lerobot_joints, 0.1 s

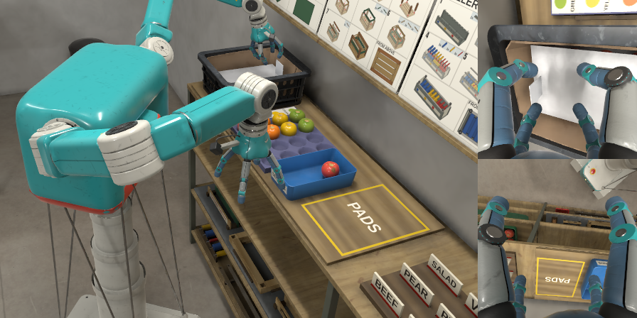R joints 111 57 -84 96 -64 92 151, 449 -178 285, 0 0 -100, 0 100 0, 126, tips 0 -73 123, 72 0 123, 0 72 123, -72 0 123. L joints 50 128 -66 104 -70 56 -104, 323 657 204, 29 16 -94, -10 -97 -20, 62, tips 0 38 123, 38 0 123, 0 -38 123, -38 0 123. Torso joints 454. Base. Camera 640 -1132 1011, -18 80 -57, 97 25 4
{"right_j1.pos": 110.9, "right_j2.pos": 57.1, "right_j3.pos": -83.8, "right_j4.pos": 95.7, "right_j5.pos": -63.7, "right_j6.pos": 91.9, "right_j7.pos": 151.0, "right_grip.pos": 100, "right_thumb_x.pos": 0.0, "right_thumb_y.pos": -72.6, "right_thumb_z.pos": 123.2, "right_index_x.pos": 72.4, "right_index_y.pos": 0.0, "right_index_z.pos": 123.3, "right_middle_x.pos": 0.0, "right_middle_y.pos": 72.4, "right_middle_z.pos": 123.3, "right_ring_x.pos": -72.4, "right_ring_y.pos": 0.0, "right_ring_z.pos": 123.3, "left_j1.pos": 50.1, "left_j2.pos": 127.6, "left_j3.pos": -65.8, "left_j4.pos": 104.0, "left_j5.pos": -70.1, "left_j6.pos": 56.4, "left_j7.pos": -104.1, "left_grip.pos": 49, "left_thumb_x.pos": 0.0, "left_thumb_y.pos": 38.0, "left_thumb_z.pos": 123.2, "left_index_x.pos": 37.8, "left_index_y.pos": 0.0, "left_index_z.pos": 122.8, "left_middle_x.pos": 0.0, "left_middle_y.pos": -37.7, "left_middle_z.pos": 123.1, "left_ring_x.pos": -37.6, "left_ring_y.pos": 0.0, "left_ring_z.pos": 122.8, "t1.pos": 454.5, "forward.pos": 0.0, "left.pos": 0.0, "turn_left.pos": 0.0}

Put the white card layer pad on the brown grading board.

{"right_j1.pos": 110.9, "right_j2.pos": 57.1, "right_j3.pos": -83.8, "right_j4.pos": 95.6, "right_j5.pos": -63.7, "right_j6.pos": 91.9, "right_j7.pos": 151.0, "right_grip.pos": 100, "right_thumb_x.pos": 0.0, "right_thumb_y.pos": -72.5, "right_thumb_z.pos": 123.2, "right_index_x.pos": 72.3, "right_index_y.pos": 0.0, "right_index_z.pos": 123.3, "right_middle_x.pos": 0.0, "right_middle_y.pos": 72.3, "right_middle_z.pos": 123.3, "right_ring_x.pos": -72.3, "right_ring_y.pos": 0.0, "right_ring_z.pos": 123.3, "left_j1.pos": 48.7, "left_j2.pos": 123.5, "left_j3.pos": -67.1, "left_j4.pos": 94.5, "left_j5.pos": -71.3, "left_j6.pos": 54.9, "left_j7.pos": -109.8, "left_grip.pos": 50, "left_thumb_x.pos": 0.0, "left_thumb_y.pos": 38.5, "left_thumb_z.pos": 123.3, "left_index_x.pos": 37.7, "left_index_y.pos": 0.0, "left_index_z.pos": 122.9, "left_middle_x.pos": 0.0, "left_middle_y.pos": -37.7, "left_middle_z.pos": 123.1, "left_ring_x.pos": -37.1, "left_ring_y.pos": 0.0, "left_ring_z.pos": 122.8, "t1.pos": 454.5, "forward.pos": 0.0, "left.pos": 0.0, "turn_left.pos": 0.0}
